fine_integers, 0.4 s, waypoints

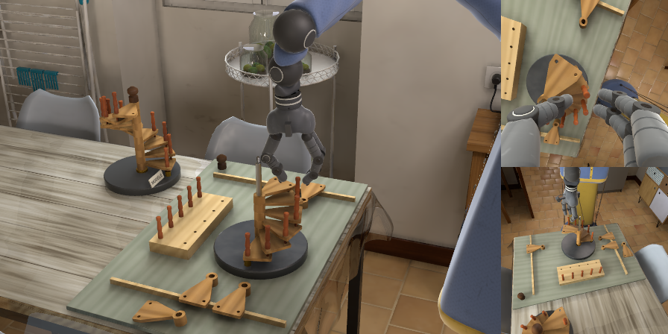R 629 -83 976, -6 -6 -100, -88 -47 8, 40, tips 0 -32 176, 15 33 178, -15 27 177. Base. Camera -166 1087 1735, 55 -69 -46, -79 -61 -3
62940,-8335,97606,26238,-15790,-347,3962,0,-3194,17646,1517,3320,17831,-1517,2716,17744,0,0,0

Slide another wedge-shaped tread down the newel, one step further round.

64696,-11698,98947,26070,-16261,-555,5206,0,-3795,17629,1517,3721,17818,-1517,3603,17822,-4,-1,-3
